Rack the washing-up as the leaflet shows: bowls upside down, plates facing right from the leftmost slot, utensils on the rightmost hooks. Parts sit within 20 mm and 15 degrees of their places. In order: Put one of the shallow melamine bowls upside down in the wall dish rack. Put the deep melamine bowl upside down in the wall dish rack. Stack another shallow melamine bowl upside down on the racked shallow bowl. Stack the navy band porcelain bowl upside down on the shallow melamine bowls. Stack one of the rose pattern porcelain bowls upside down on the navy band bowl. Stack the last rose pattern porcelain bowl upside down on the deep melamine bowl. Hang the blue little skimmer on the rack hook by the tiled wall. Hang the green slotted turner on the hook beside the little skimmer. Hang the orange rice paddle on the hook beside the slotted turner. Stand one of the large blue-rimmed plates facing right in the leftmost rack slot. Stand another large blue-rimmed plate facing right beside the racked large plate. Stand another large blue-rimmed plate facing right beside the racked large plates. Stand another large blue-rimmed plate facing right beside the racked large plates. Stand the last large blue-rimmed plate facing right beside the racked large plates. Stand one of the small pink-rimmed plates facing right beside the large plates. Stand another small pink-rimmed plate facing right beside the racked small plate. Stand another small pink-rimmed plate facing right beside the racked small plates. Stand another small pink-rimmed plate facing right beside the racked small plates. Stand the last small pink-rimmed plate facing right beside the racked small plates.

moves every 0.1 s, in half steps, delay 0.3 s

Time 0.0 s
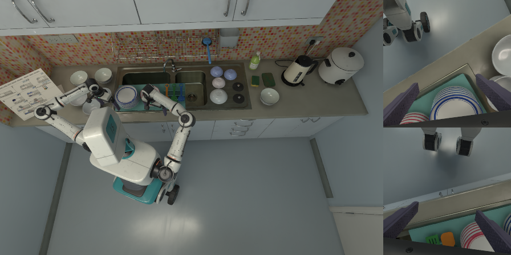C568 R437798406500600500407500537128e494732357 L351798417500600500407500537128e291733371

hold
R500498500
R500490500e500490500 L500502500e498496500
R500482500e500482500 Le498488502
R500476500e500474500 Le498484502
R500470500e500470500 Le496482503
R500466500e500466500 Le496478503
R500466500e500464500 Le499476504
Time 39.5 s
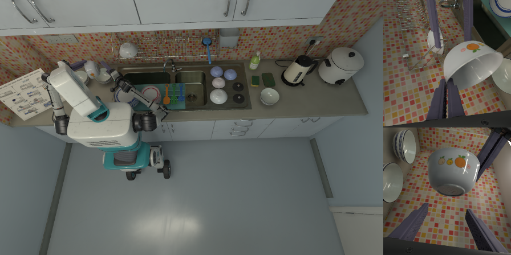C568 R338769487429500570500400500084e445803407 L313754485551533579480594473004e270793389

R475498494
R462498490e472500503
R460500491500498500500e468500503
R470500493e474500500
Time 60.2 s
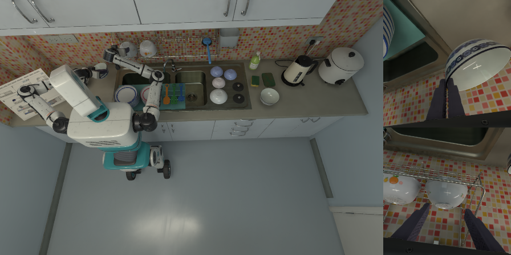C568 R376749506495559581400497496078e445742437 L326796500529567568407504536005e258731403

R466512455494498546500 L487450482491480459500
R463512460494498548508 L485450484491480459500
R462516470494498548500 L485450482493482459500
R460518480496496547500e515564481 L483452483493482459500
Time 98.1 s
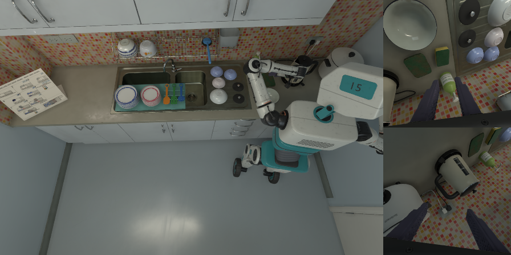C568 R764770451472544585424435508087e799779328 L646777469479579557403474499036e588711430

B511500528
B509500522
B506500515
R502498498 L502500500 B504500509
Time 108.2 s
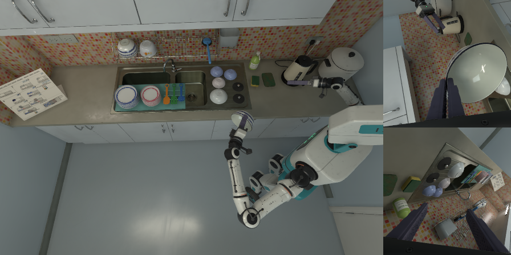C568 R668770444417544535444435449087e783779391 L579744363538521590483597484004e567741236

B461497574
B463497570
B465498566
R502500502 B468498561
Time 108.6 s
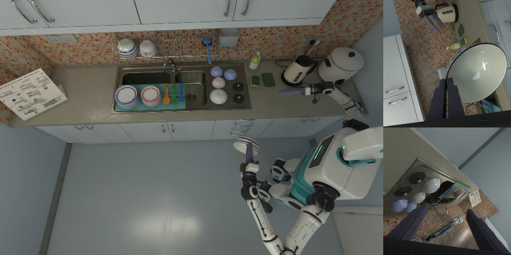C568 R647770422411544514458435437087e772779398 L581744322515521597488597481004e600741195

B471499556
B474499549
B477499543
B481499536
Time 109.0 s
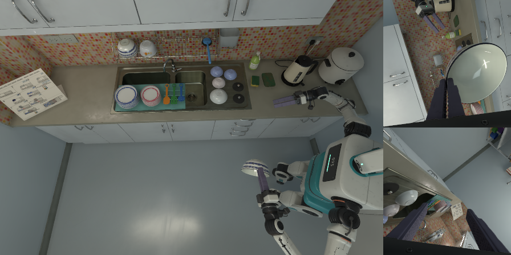C568 R636770401410544496471435429087e761779402 L590744289496521598492597479004e636741168

L499498504 B485500529
R500502502 B488500522
B492500514
R502500502 L500498502 B497500506
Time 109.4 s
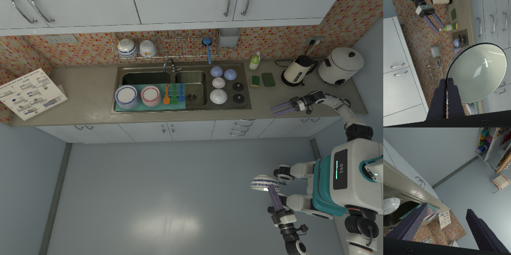C568 R630770386411544485481435426087e754779403 L599744270483521596494597478004e662741154

B501500501
B505500501
B509500502
B513500502
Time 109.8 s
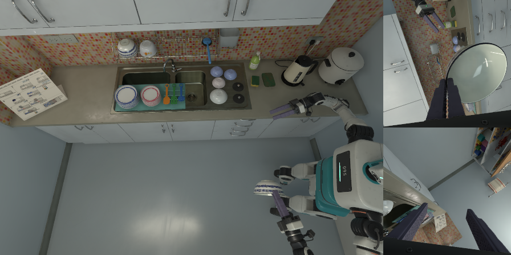C568 R629770382412544481483435426087e752780403 L602744265480521596495597478004e671741150

B517500503
B521500504
B525500505
B528500506
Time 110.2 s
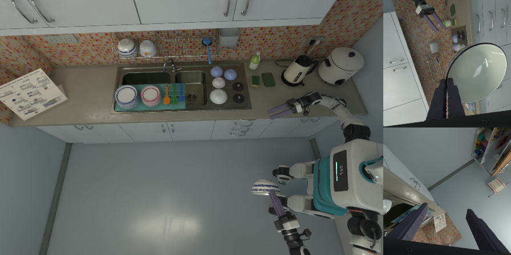C568 R624770383412544481484435426087e748780404 L598744266479521596495597478004e668741151

B532501506
B535501506
B539500507
B542500508
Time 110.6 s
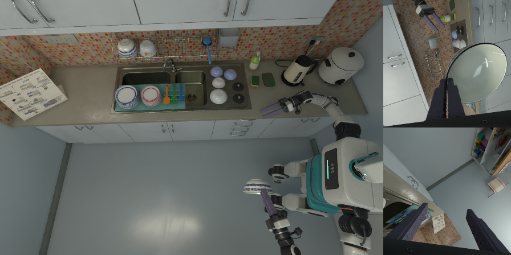C568 R611770384413544479485435425087e736780408 L587744267478521595496597477004e659741153

L500498502 B546500509
B549500510
B551501510
B554501510
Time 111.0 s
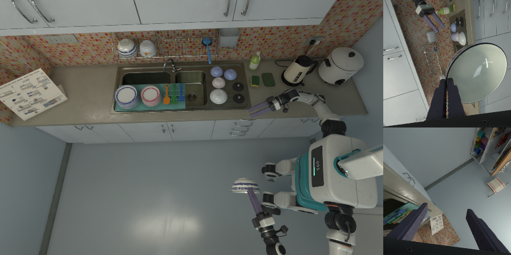C568 R592770386413544478487435425087e716780412 L569744268476521595496597477004e645741156

B557501511
B560500512
B562500512
B564501512
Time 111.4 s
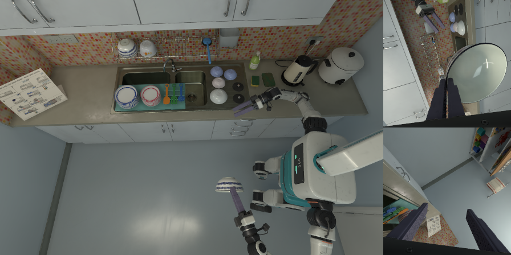C568 R565770388414544475489435425087e690780418 L547744269473521594497597477004e627741160

B565501512
B567501513
B569501513
B571501513
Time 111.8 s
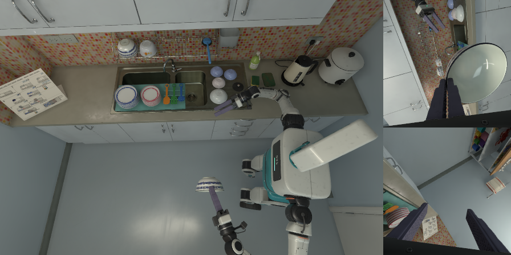C568 R534770389415544471492435424087e658780423 L520744270469521593498597477004e605741163

B572501513
B572501514
B572501514
B573501514
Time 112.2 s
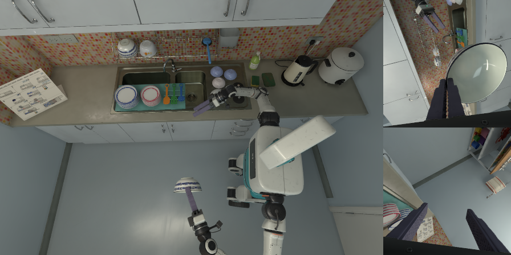C568 R499770389416544468495435424087e622780428 L490744269465521591499597477004e579741166

B574501514
B574501514
B574501514
B573501514
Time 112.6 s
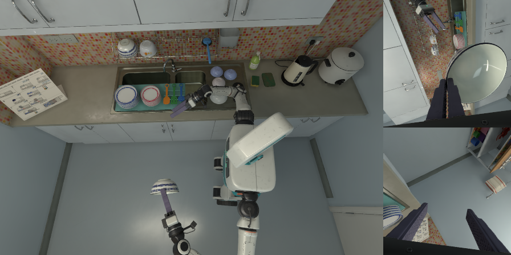C568 R463770387418544464498435424087e584780432 L459744267461521590500597477004e553741168

B572501514
B572500514
B571500514
B569501513
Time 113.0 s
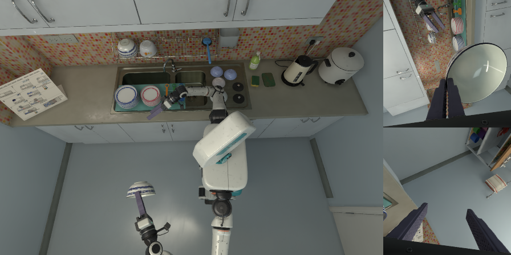C568 R426770383419544461502435424087e545780434 L428744263457521588501597477004e526741169

B568501513
B567501513
B565501512
B562501511
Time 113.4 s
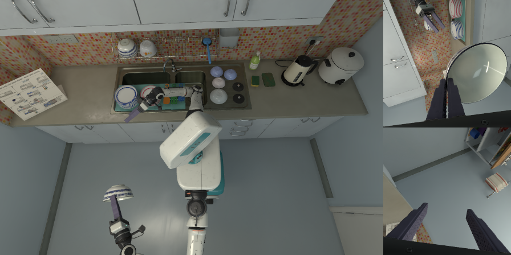C568 R392770379421544457505435424087e508780434 L398744259454521586502597477004e500741168

B560500511
B558500511
R500500502 B555501511
B552501510
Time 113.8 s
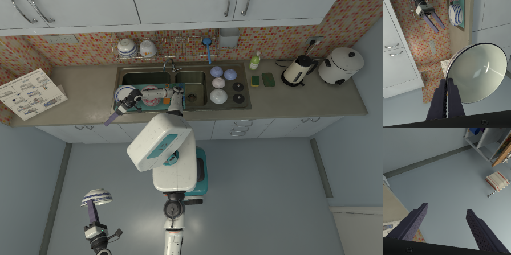C568 R360770373423544455508435424087e474780433 L371744254451521584503597477004e476741167

B549500510
B547500509
B544500508
B540501507
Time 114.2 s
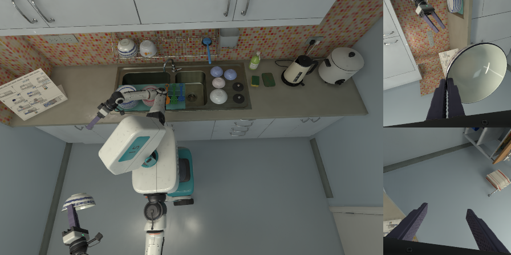C568 R334770368424544452510435424087e445780431 L349744248448521583503597477004e456741165

B536501507
B533500507
B530500506
B526500505
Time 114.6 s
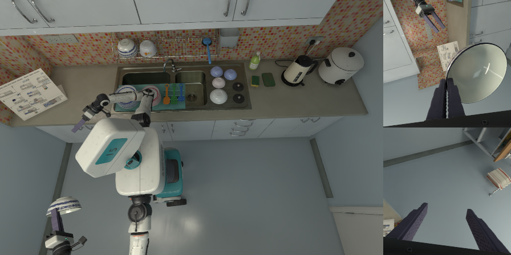C568 R313770363425544450512435425087e422780428 L331744244446521581504597477004e439741163

B522500504
B518500503
B514500503
B510500502
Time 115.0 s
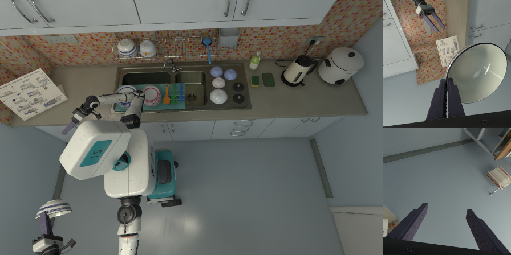C568 R300770359426544449513435425087e406780426 L320744240444521580504597477004e429741161

B506500501
hold
hold
hold
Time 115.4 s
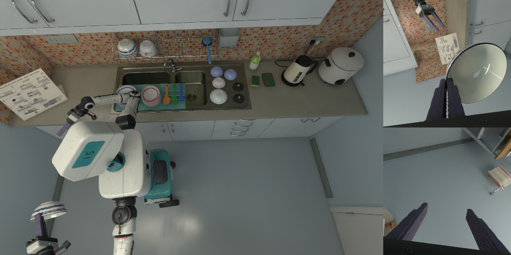C568 R294770357427544448514435425087e399780425 L315744239444521580504597478004e423741161

B501500499
B502500494
B504500488
B506500481
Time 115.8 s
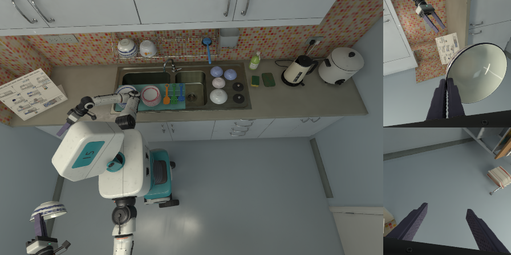C568 R294770357427544448514435425087e398780425 L315744239444521580504597478004e423741161

B508500475
R500500502 B510500469
B512499464
L498500502 B513499458
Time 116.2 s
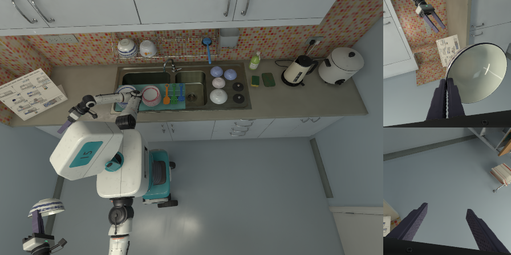C568 R294770363424544452511435425087e401780426 L310744244447521582503597477004e416741161

B515499453
L500498502 B517500448
B518499443
B519499438
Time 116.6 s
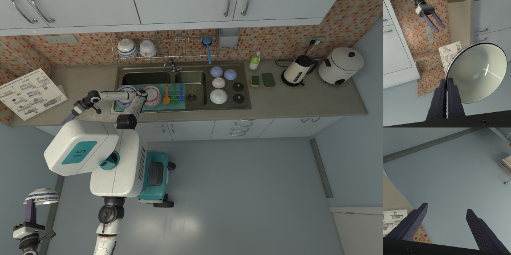C568 R297770378419544461502435424087e410780427 L298744258458521588501597477004e396741162

B520499434
R500500502 B522499431
B523498428
B524498424
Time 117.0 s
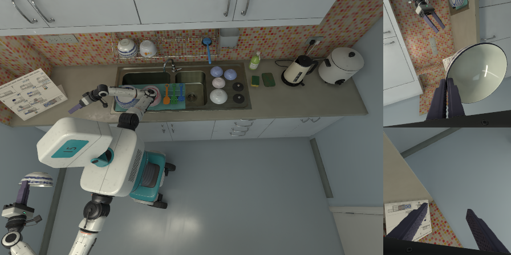C568 R306770400413544476488435425087e425780428 L285744281475521594496597477004e364741169

R502502502 B524498422
B525498420
B525498419
R500500500 L500498502 B526498418
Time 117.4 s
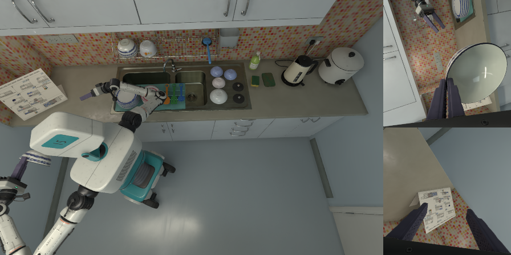C568 R321770424410544497471435430087e443780424 L274744314497521598491597479004e326741186

B526498418
B526498418
B525498418
B525498419
